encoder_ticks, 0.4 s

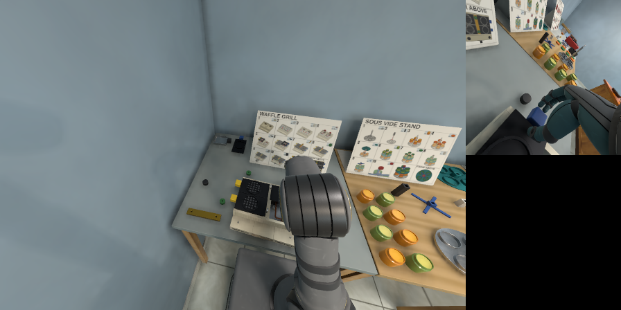R joints -52 24 -51 119 -19 51 109, 411 -56 92, 1 7 -100, -6 -100 -7, 38, tips 13 13 104, 20 64 105, 6 64 105. Torso joints 580. Base. Camera 19 176 694, 69 15 -71, 21 -98 0
1451,2318,1465,3407,1835,2625,3292,38,13,13,104,20,64,105,6,64,105,580,0,0,2048

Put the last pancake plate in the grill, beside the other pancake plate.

1446,2306,1458,3406,1828,2636,3291,44,13,11,104,20,68,105,5,67,105,580,0,0,2048
